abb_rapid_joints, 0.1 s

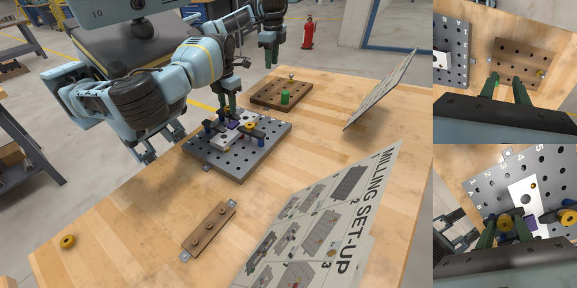R joints 129 -2 -88 101 -81 90 23, 356 98 99, 0 0 -100, 99 -17 0, 42. L joints 143 74 -91 125 -71 104 -126, 379 343 168, -1 0 -100, -2 100 0, 34. Torso joints 367. Base. Camera 812 -376 508, -58 49 -65, 73 66 -15
T_ROB_R: MoveAbsJ [129.0,-2.4,-87.5,100.8,-80.7,90.3,22.9], vmax, fine, tool0;
T_ROB_R: g_MoveTo 42.2;
T_ROB_L: MoveAbsJ [143.0,74.1,-90.6,125.3,-71.4,104.2,-125.6], vmax, fine, tool0;
T_ROB_L: g_MoveTo 34.1;
Set_torso [366.7];
Set_base [0.0,0.0,0.0];

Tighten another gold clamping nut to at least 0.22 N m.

T_ROB_R: MoveAbsJ [127.6,-2.5,-86.1,100.8,-81.8,92.0,-4.7], vmax, fine, tool0;
